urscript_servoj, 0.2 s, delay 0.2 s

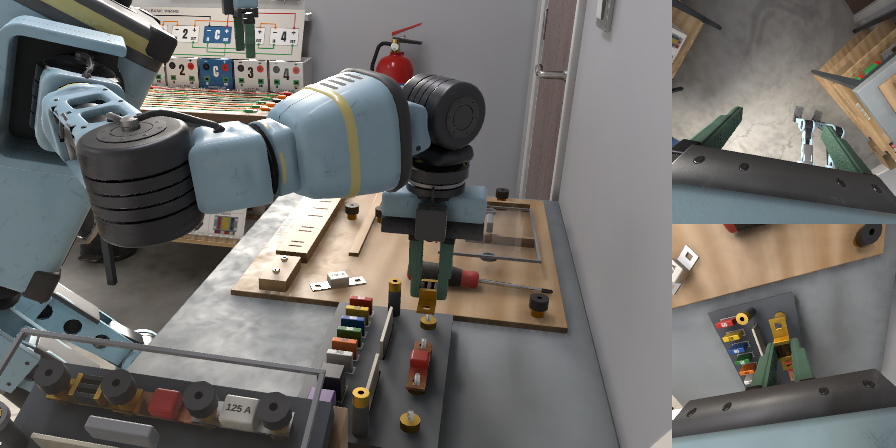R joints 106 84 -69 96 -91 96 -47, 445 -547 893, 0 0 -100, 85 -52 0, 19. L joints 13 120 34 113 121 -90 37, 418 369 1046, 0 0 -100, 0 -100 0, 110. Torso joints 344. Base. Camera 128 -1147 1255, 29 87 -39, 95 -32 0
servoj([1.8507, 1.4601, -1.1982, 1.6708, -1.5901, 1.6776, -0.8178]) # right
rq_move(210) # right
servoj([0.2228, 2.0941, 0.6008, 1.9696, 2.1106, -1.5701, 0.6402]) # left
rq_move(0) # left
set_torso([0.344])
set_base([0.000, 0.000, 0.0000])

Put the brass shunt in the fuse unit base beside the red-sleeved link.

servoj([1.8037, 1.4697, -1.2193, 1.6716, -1.6010, 1.6101, -0.8261]) # right
rq_move(221) # right
